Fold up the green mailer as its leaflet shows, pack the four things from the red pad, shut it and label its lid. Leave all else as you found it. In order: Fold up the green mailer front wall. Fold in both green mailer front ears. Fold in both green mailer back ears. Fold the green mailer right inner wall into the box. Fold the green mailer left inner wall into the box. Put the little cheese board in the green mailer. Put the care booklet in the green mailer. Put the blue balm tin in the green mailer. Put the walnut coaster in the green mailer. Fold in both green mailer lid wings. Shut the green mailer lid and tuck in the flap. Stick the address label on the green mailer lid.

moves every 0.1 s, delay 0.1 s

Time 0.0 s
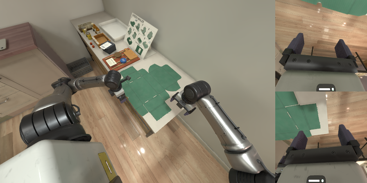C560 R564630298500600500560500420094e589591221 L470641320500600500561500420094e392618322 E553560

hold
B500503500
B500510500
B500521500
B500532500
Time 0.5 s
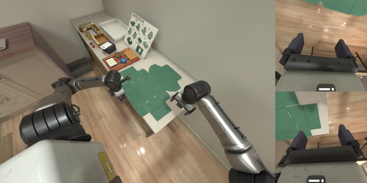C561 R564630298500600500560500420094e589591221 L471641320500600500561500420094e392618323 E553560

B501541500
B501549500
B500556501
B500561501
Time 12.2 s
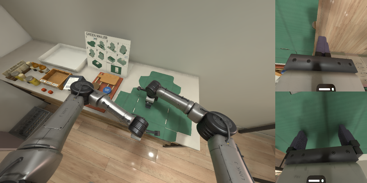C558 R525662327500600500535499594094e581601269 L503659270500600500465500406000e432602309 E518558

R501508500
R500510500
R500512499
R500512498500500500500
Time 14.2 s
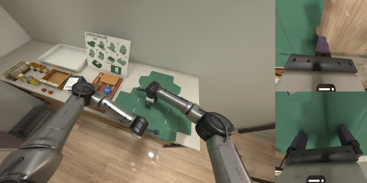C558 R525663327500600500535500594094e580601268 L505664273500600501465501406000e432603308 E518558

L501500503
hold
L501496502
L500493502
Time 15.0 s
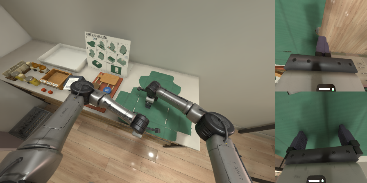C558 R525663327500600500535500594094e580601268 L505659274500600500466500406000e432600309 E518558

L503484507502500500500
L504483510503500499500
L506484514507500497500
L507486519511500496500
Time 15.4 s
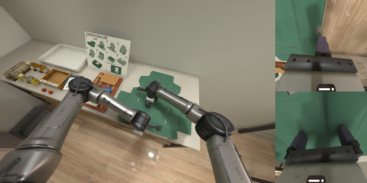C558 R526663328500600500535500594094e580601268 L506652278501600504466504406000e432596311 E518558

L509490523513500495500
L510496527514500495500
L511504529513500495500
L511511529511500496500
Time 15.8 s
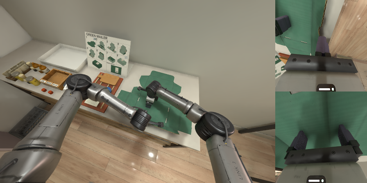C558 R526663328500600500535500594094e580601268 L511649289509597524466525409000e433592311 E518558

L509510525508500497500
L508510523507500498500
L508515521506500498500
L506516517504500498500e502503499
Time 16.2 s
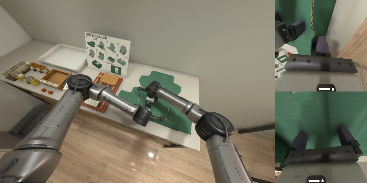C558 R526663328500600500535500594094e580601268 L514653298512594532467534412000e433593311 E518558

L504516512503500498500
L503514508502500499500
L501510504
L500507501
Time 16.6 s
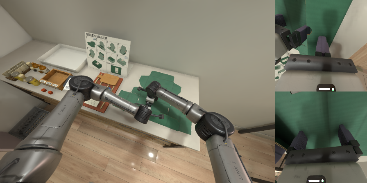C558 R526663328500600500535500594094e580602268 L516657303513593535468538413000e434594311 E518558

hold
hold
hold
hold
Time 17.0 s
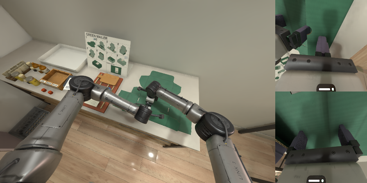C558 R526663328500600500535500594094e580602268 L516657303513593535468538413000e434595311 E518558

hold
hold
hold
L499504498
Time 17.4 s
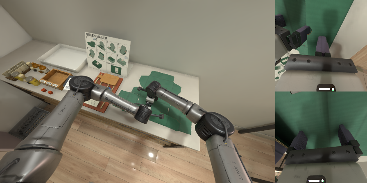C558 R526663328500600500535500594094e580602268 L516657303513593535468538413000e434595311 E518558

L496496491499500501500
L493488482496500502500
L490487475492500503500
L489488472490500504500
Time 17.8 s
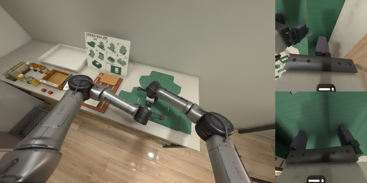C558 R526663328500600500535500594094e580602268 L513653297511595530467532411000e433593311 E518558

L490493472490500504500
R498511494500500500460 L490495474491500503500
R499502495500500500460 L491487476491500503500
R499492495500501500460 L491476480491499503500
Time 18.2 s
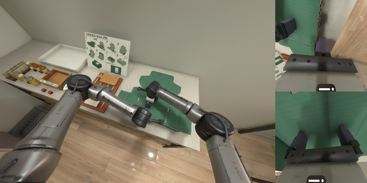C558 R526663327500600500535500594094e581601268 L510648287506598517466518408000e432592312 E518558

R503476495501505500500e512486500 L492470488492492502500
R508465493500513500461e519481499 L491470498494484501540e492484502
R517467484500525500500 L486480506495473500540e484489501
R522473474499537500500 L481492510496463500540
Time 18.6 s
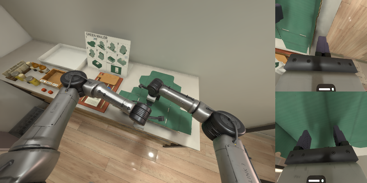C558 R529650323500600501553499585058e589595267 L505636285503600508489509401000e428586313 E518558

R525476470499542500500 L480499511497459499540
R526478470500543500500 L481500512497458499538
R525480470501543501500 L481499514497457499500
R523484470501543501500e530497478 L480500513498457499500
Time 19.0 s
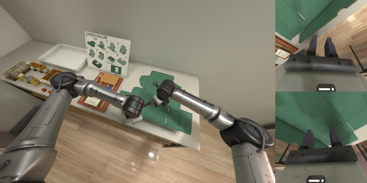C558 R540640310500600502593500537046e604594258 L496635290500600504549504413035e418589310 E518558

R519491470503543500500e526501478 L480500512498458499500
R515497470505543499500e522507477 L481500512498458498500
R512502469506542499500e518510478 L482501511500458498500
R511503469507542499500 L484503508503458497500
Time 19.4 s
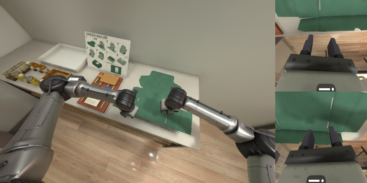C558 R548638296504599509594499466046e614596248 L487636296500600503594501467046e407590307 E518558

R512504469508542499500 L486505505506458497500
R512504469508542499500 L486505504508458497500
R512504469507542499500 L486506503510459497500e491507494
R511504469507543498500e508505486 L487507502510459497500e494508496
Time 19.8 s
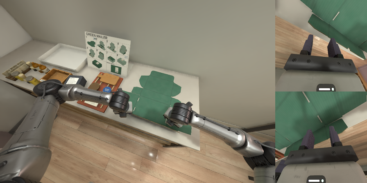C558 R553640282514598516556505417046e619602240 L481638297499599516596496528046e401594304 E518558

R512504469507542498500e508499489 L487507502510459497500e496510495
R512503470507541498500e507504488 L487506502509460497500e497512495
R510504472507537499500e504511487 L488505502508464497500e498511496
R508503477506531499500 L489505501507470498500
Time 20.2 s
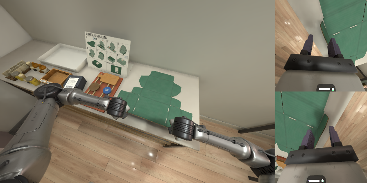C558 R558641271524596515508514401046e622604234 L476640298492596525569487571046e400598302 E518558

R505501487503518499500 L494503501505483499500
hold
R500500501
hold
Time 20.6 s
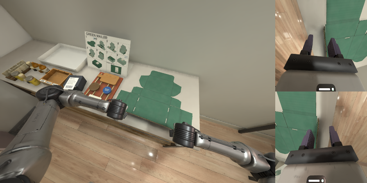C558 R559641267527595514492517402046e622606233 L475641298489595528558483580046e400600301 E518558

hold
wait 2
L500500501
hold
hold
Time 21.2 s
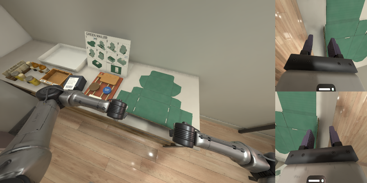C558 R559641267527595514492516402046e622606233 L475641298489595528558483580046e400600301 E518558

hold
R504506504 L501506506
R508513509501500500500 L502513512501500500500
R509518509 L501518514
R508519507 L500520512501500500500
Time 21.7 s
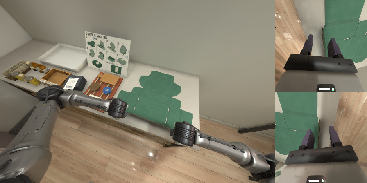C558 R561644270527595515492517402046e623607230 L475644302489595529558483580046e399601300 E518558

R506518505 L498518509
R505514503 L498514505
R503508502 L499508502
L500503501
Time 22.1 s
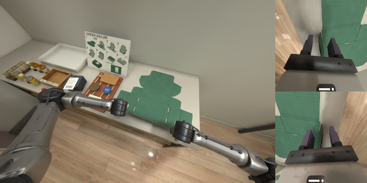C558 R564652272527595514492517402046e624609228 L474652305489595529558482579046e398604299 E518558

hold
R499500500501500500460 L500500500500500500460
R499500500501501500460 L500500500500500500460
R500500499500500500460 L500500500500500500460
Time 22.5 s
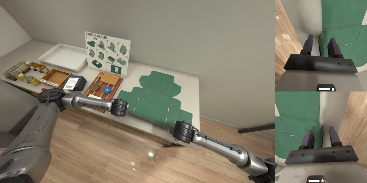C558 R563652272527595515492518402046e624609228 L474652305489595529558482579046e398604299 E518558

L500500500500500500460
R500500500500500500460 L500500500500500500467
R500500500500500500467
hold
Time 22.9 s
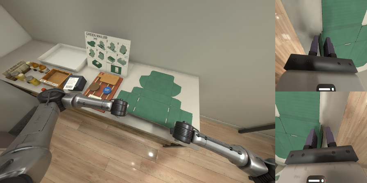C558 R563652272527595515492518402019e624609228 L474652305489595530558482579012e398603299 E518558

R500500500
hold
L499504498
hold
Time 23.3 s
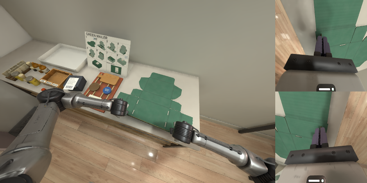C558 R563652272527595515492518402002e624609228 L475651305489595530557481580002e398603299 E518558

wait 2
R506498514500496499504e501492506 L508501511500505501504e507495504
R511496529500490498500e501486509 L516498523501510502500e513491510
R509494534500481496500e500486512 L521497525503518503500
R502494530500473495500e499487512 L520496519503526505500
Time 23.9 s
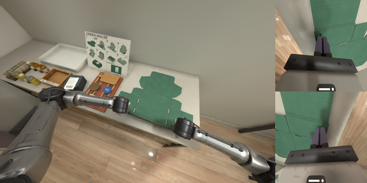C558 R567651280527595518503518402003e624604231 L479650312491594532565482573002e402601302 E518558

R496495524499470495500e498487512 L519496512503529506500
R494496522499470495500e498488511 L519497510503529506500
R493496522499470495500e497489511 L521498509502529506500
R491497521498469495500e497489511 L521498507501529507500
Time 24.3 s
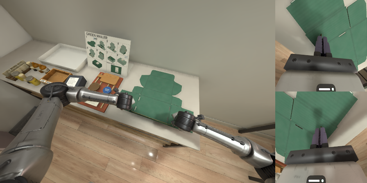C558 R566649290525593527546514412003e624599235 L486649318499592538591486538002e406596305 E518558

R489498519498469496500e497489511 L521499505500529507500
R488498518498470496500 L521500504499529507500
R487498516498470496500 L521500502500529507500
R486498514498469496500 L519501499500529507500
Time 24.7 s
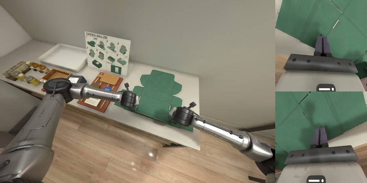C558 R563649298518593532581505442003e622595240 L495648320507592538600495495002e412593308 E518558

R483498510499469496500 L517501495500529507500
R482499506500469496500e496490509 L516502493501529506500e511490505
R481499504500469496500 L515502492501529506500
R482499503500470496500 L514502491501529507500
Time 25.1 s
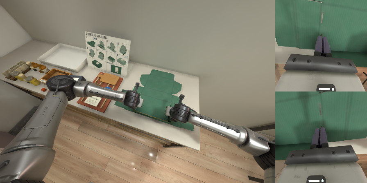C558 R556649301509593535599497484003e620591244 L503648318516592535588503453002e416589310 E518558

R482499500500470496500 L512503490501530507500
R482500497500469496500 L510504487500530507500
R483500495500469496500 L509505486501529508500
R484498494500469496500e499489505 L508505486501529508500e511489504
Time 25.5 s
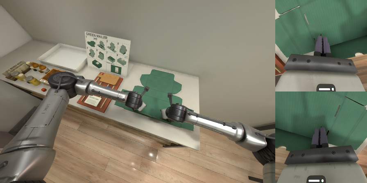C558 R548650301500594534595489529003e618589247 L508648313524593529559510420002e419586311 E518558

R485498492499468497500e499488505 L506505485501530508500e510489503
R485498491499469497500e499490504 L503506485501530508500e509490503
R488499489500472498500e500492502 L501507486501526507500e508492502
R491499490500477498500 L500507488501521506500
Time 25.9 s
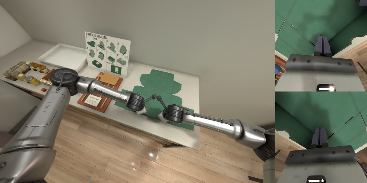C558 R541650298492595530572485568003e616584250 L512649307528594520519515403002e422582312 E518558

R495498494500486500500 L499506494501512505500
R499496498501497502500 L497505500500502503500
R504495503502509504500 L496503507499490501500
R510494508502521506500 L494502514499477499500
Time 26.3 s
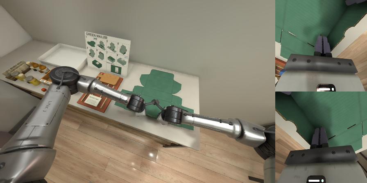C558 R540651296491595529565484574003e616584251 L512649305528594518510516402002e422582313 E518558

R517494511503533507500 L491502520498467497500
R520494511504539508500e508509488 L489502522498461495500e492509498
R523494508505540509500e510508486 L485501521498459494500
R524493505506540509500e510510485 L482500518499459494500
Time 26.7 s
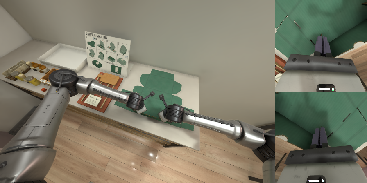C558 R548649301500594535595489529003e618588247 L508648314524593529561509421002e419586311 E518558

R525494501506541508500e510512484 L479501516499458494500
R524495498506540508500e509513484 L478501514498459494500
R521497497505536508500e508510486 L480501511498463494500
R517500497504529507522e506507489 L483502507498470496522
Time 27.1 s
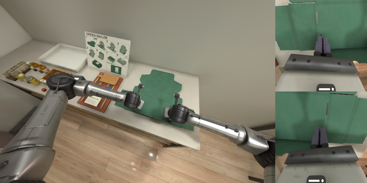C558 R558648301513592537596498471003e621593242 L500648319514591539595499468002e414591309 E518558

R509500497502517505500 L490502504498482498500
hold
R500500500501501501500
hold
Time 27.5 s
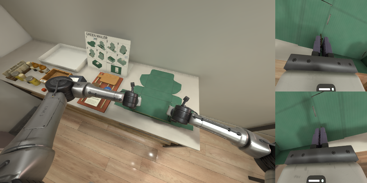C558 R560648300515592537590503457009e622594241 L497648320510592539598497483018e413592308 E518558

hold
hold
hold
R500499499 L499498499
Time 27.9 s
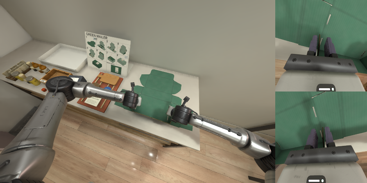C558 R560648300515592537590503457025e622594240 L497648320509592539599497483024e413592308 E518558

R499492496 L499492496
R498484494 L498485494
R497481493 L498481493
R499482494499500500493 L497482494499500500493
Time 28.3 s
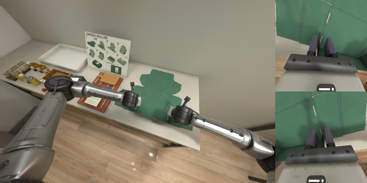C558 R560644298515592537590503457025e623592240 L497644318509592539599497483024e412590309 E518558

R509488500493497503500 L493488506493502502500
R521493508486495505500 L487493519486505505500
R532495514481493506500 L483495530481507507500
R536496517479492507500 L481496535479508507493
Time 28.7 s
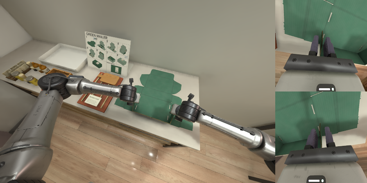C558 R565639300509597524592501461019e626587238 L493639323506597525598499479017e408585309 E518558

R535500521482494506493 L483500538482506506500
R532505525487495504500 L488505540487504504497
R528512529493497502496e490500514 L495512541493503502500
R525517533 L499517541498502501497
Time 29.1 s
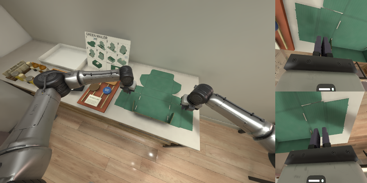C558 R580640309500600501595500469006e623586242 L486640339501600501596500471004e412584310 E518558

R524519534500500500497 L501519541
R523520533 L502519539
R518522527 L502522533
R512524520 L502525524e521509502
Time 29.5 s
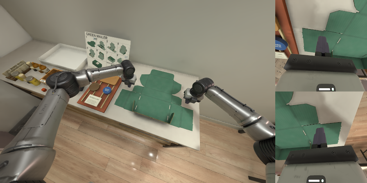C558 R590648324499600499595501470000e616589249 L487648357500600499595500470000e421588311 E518558

R505525511 L502525512
R500522504 L502521504
R499513501 L501513500
R499505500
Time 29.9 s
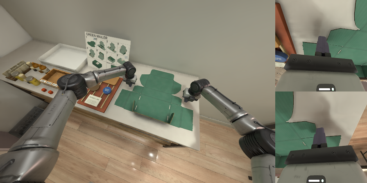C558 R592658328499600500595501470000e613594251 L487658361500600500595500470000e426592311 E518558

hold
hold
R500505497500501499500 L502505500
R501510495 L504511500500501500500
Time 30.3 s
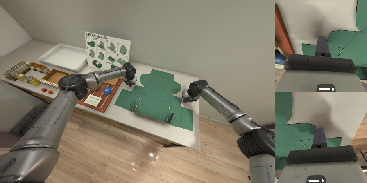C558 R592658328499600500595500469000e613594251 L487658362500600500595500470000e426592311 E518558

R501513495500501500500 L505513499500502500500
R499512497500501500500 L504512499
R496508500500501500500 L505508499
R493503502 L507503499
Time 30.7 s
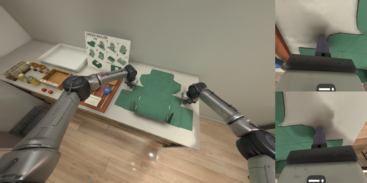C558 R592663326500600500595500468000e612596250 L489663361500600500595500468000e429595311 E518558

R492502503 L507501498
R492502503e496499505 L505500498
R494502502e498497503 L503500498
R494501501
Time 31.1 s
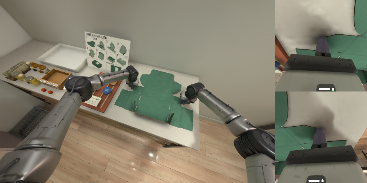C558 R590663327501600500595499467000e611596251 L491664361500600500595500468000e430595311 E518558

R494498501 L502497498
R494494501 L502493498
R495490502 L504490499
R496487502 L506488499
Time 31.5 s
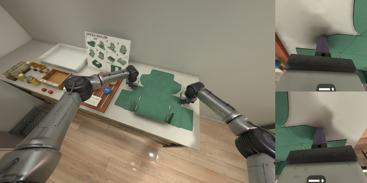C558 R590662327501600500595499467000e612594251 L491662361499600501595501468000e430594311 E518558

R495486502 L506486498
R493485502 L506485497
R491485503 L508485497e501490502
R490485503 L509485497
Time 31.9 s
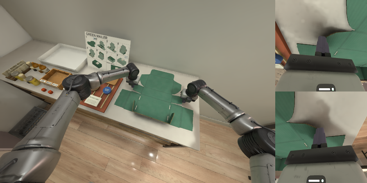C558 R588655328501600500595499467000e613592252 L493655360499600501595501468000e430591312 E518558

R489486503 L510486496
R491488502 L508489496
R501495499501500502500 L498495500499500498500
R512503495502500506500 L487503504498500494500
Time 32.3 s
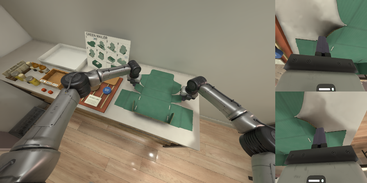C558 R585650329500600500595500468000e613590252 L496650359500600500595500468000e430589312 E518558

R516513494505500515500 L484513505495500485500
R512520496509500524500 L488521503491500476500
R509522496509500525500 L491522502491500475500
R507518497508500521500 L493518502493500479500
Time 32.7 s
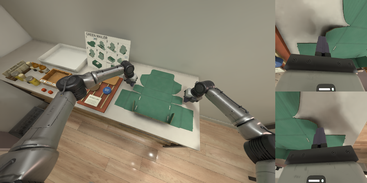C558 R591657327475596509591527469000e619598243 L490657361525596491591473469000e420598309 E518558

R504510499505500513500 L496510503496500487500
hold
hold
hold
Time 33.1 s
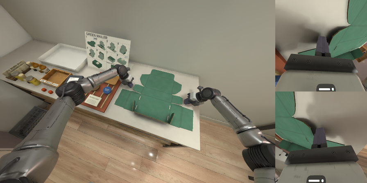C558 R592660326460591514586542471000e619602240 L489660362540591487586457471000e418601307 E518558

R497501501501500502500 L504501498499500498500
R493502502502501505500e500501499 L508502497498500496500
R491502502502501506500 L509502497498501495500
R493499502502500506500 L509500497498501495500
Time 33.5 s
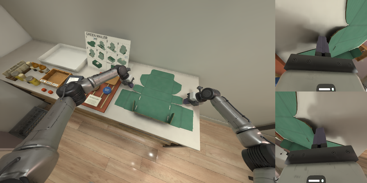C558 R590661327455588516583548471000e619603240 L491661361545588485583453471000e420603307 E518558

R492499502502500506500 L508499497498500494500
R491498503502500505500 L509498497498500494500
R488496504502500504500 L512496496498500495500e503500500
R484494506501500503500 L516494494e504496502
